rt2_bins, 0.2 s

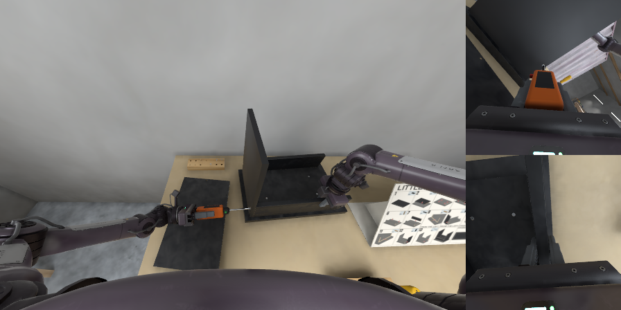R 399 -372 877, 0 -1 -100, -100 -9 0, 18. L 360 88 868, 8 -100 1, -63 -4 78, 42. Base. Head 0 50. Camera 128 4 1505, 64 0 -77, 0 -100 0

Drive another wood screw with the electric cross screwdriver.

0 128 128 128 128 128 128 255 127 127 128 128 128 128 181 128 128 128 128 128
